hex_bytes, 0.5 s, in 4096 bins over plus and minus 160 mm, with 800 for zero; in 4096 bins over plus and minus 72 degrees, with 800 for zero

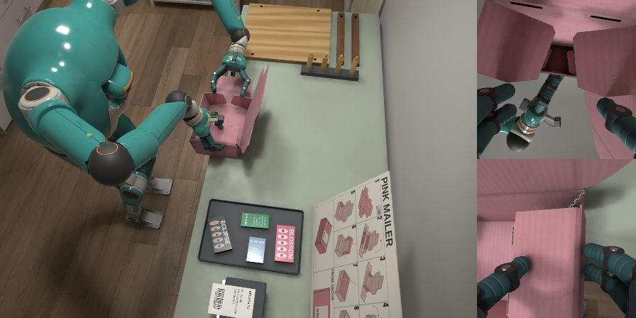R -97 1010 686, 40 91 13, -9 18 -98, 54, tips 0 -36 146, 12 35 147, -12 35 146. L -67 1002 875, -18 18 -97, 98 10 -17, 83, tips 0 51 146, 12 -50 147, -12 -49 147. Base. Camera 1095, -3 86 51, 100 3 0

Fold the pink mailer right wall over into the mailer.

7E882A7DE7F880281593B80080080080080080080080080081281D876800800800572800800800800800800800800800800800800
